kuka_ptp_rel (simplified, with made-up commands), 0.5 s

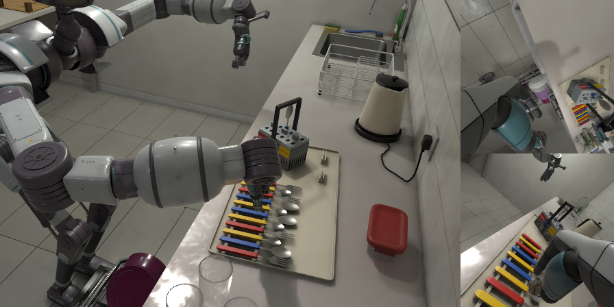R joints 116 42 -76 68 120 -80 -74, 859 -220 1003, 9 9 -99, -12 99 8, 4, tips 21 41 153, 24 76 155, 8 55 93. L joints 91 93 -52 105 143 -77 109, 588 413 1139, 16 -99 0, -1 0 100, 29, tips 22 -34 153, 30 -82 155, 6 -83 154. Torso joints 379. Base. Camera 1009 -1040 1699, -23 80 -56, 94 32 7

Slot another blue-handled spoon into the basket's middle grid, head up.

R: PTP_REL {A1 -0.80, A2 1.18, A3 -1.62, A4 -4.72, A5 -0.99, A6 -0.84, A7 2.65}
R: GRIP(3.6)
L: PTP_REL {A1 0.01, A2 0.07, A3 0.00, A4 0.00, A5 0.07, A6 -0.02, A7 -0.06}
L: GRIP(28.7)
